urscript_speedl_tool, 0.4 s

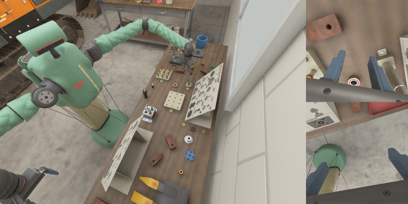R -499 624 20, 0 100 0, -42 0 -91, 110. L 225 875 927, 0 100 -1, 58 0 -82, 43. Base. Camera 984, -7 83 56, 100 8 0

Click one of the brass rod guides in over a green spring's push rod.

speedl(in_tool([-0.001, -0.001, -0.001, 0.00, 0.00, 0.00]), a=5) # right
rq_move(0) # right
speedl(in_tool([0.220, -0.049, 0.032, 0.01, 0.01, -0.07]), a=5) # left
rq_move(156) # left
set_base([0.000, 0.000, 0.000])
